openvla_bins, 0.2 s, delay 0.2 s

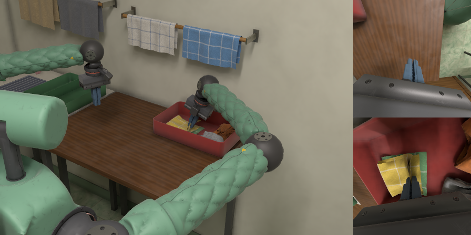R 63 29 1730, -30 74 60, 81 53 -25, 2. L -315 -62 1599, -1 88 48, -81 27 -52, 2. Camera 903, 2 -88 -48

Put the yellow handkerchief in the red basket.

128 127 128 128 128 128 61 128 128 128 128 128 128 14
